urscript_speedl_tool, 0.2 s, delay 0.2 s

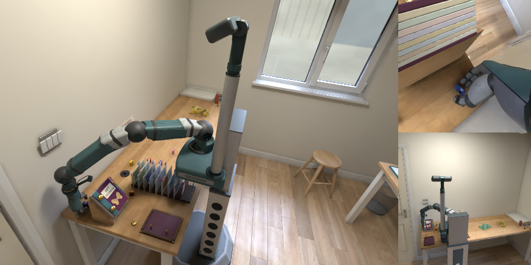R -498 929 711, 1 79 62, 6 62 -79, 33, tips 15 23 125, 21 71 125, 4 71 125. Base. Camera 967, 5 53 84, 100 -9 0

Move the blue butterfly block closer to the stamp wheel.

speedl(in_tool([-0.001, 0.004, 0.003, 0.00, 0.00, 0.00]), a=5)
rq_move(166)
set_thumb([0.000, 0.000, 0.000])
set_index([0.000, 0.000, 0.000])
set_middle([0.000, 0.000, 0.000])
set_base([0.000, 0.000, 0.00])
